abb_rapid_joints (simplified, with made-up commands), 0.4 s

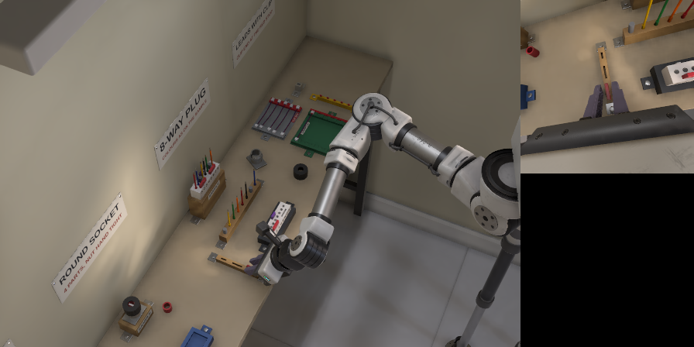R joints 45 90 -104 120 -137 83 102, 776 53 37, 61 -21 -77, -33 -94 0, 17. Torso joints 617. Camera 596 928 1534, 10 -61 -79, -99 -13 -3
MoveAbsJ [45.2,90.4,-104.4,119.9,-137.2,83.1,101.8], v10, fine, tool0;
g_MoveTo 17.4;
Set_torso [617.1];

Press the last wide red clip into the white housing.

g_MoveTo 0.4;
